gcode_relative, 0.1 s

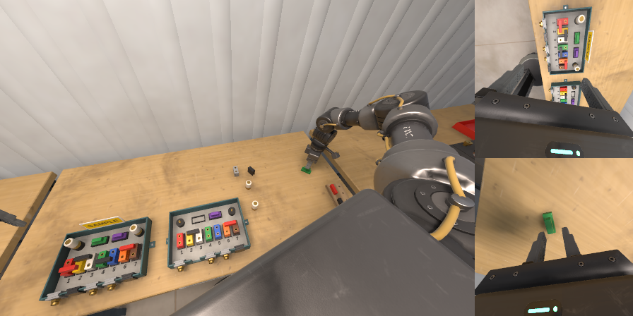R 427 -634 73, 0 0 -100, -50 86 0, 32. L 430 370 373, 0 0 -100, 84 -54 0, 110. Base. Head -28 49. Camera 119 -38 756, 58 -31 -75, -48 -88 0

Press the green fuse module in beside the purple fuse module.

T1 G91 G1 X0.4 Y-1.3 Z-1.2
